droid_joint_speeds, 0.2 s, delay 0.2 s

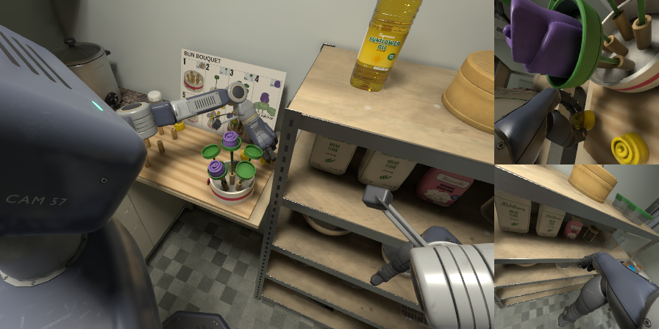R joints 71 93 -51 121 81 -94 61, 422 -241 285, 9 14 -99, 98 -18 6, 96, tips 15 -12 123, 21 106 124, 4 106 125, -13 107 122, -28 104 102. L joints 48 75 -79 61 112 -74 -105, 592 236 71, 39 -9 -92, 23 97 0, 33, tips 15 -24 124, 24 -72 125, 6 -71 125, -10 -41 60, -21 -40 54. Torso joints 620. Base. Camera 97 -196 699, 47 50 -72, 75 -66 3

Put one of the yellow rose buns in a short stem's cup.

[0.00, 0.01, 0.01, 0.00, 0.01, -0.01, 0.01, 0.00, 0.000, 0.000, 0.000, 0.000, 0.000, 0.000, 0.000, 0.000, 0.000, 0.000, 0.000, 0.000, 0.000, 0.000, 0.000, -0.10, 0.45, 0.09, 0.02, 0.24, -0.41, 0.05, 0.81, 0.000, 0.000, 0.000, 0.000, 0.000, 0.000, 0.000, 0.000, 0.000, 0.000, 0.000, 0.000, 0.000, 0.000, 0.000, -0.002, 0.000, 0.000, 0.00]
